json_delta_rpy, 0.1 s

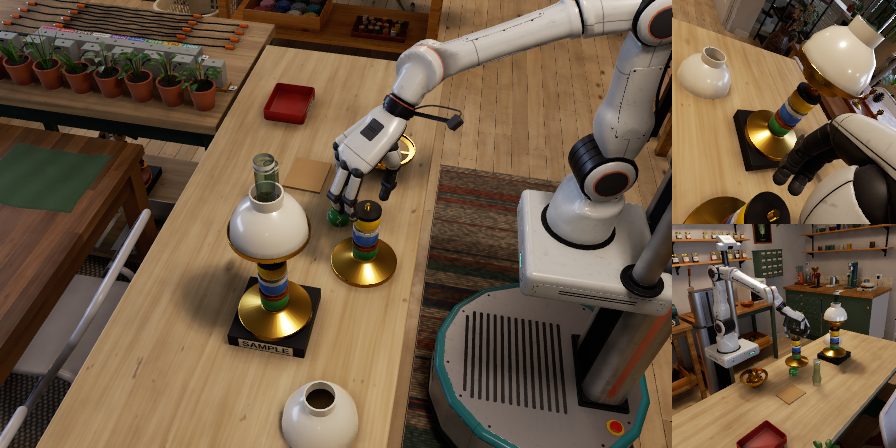R 544 193 189, 0 0 -100, 69 72 0, 66, tips 22 23 177, 34 110 178, 9 110 178, -14 58 90, -31 55 83. Base. Camera 459 1119 1052, 11 -70 -71, -98 -18 2

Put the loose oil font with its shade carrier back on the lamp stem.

{"arm": {"position": {"x": -0.6, "y": -15.3, "z": 7.7}, "rotation": {"roll": 0.0, "pitch": 0.1, "yaw": 0.5}, "grip": 0.45, "thumb": {"thumb_x": 0.0, "thumb_y": 3.1, "thumb_z": -0.5}, "index": {"index_x": 0.0, "index_y": -1.2, "index_z": -0.5}, "middle": {"middle_x": 0.1, "middle_y": -1.5, "middle_z": -0.5}, "ring": {"ring_x": 0.0, "ring_y": 0.3, "ring_z": -1.0}}}
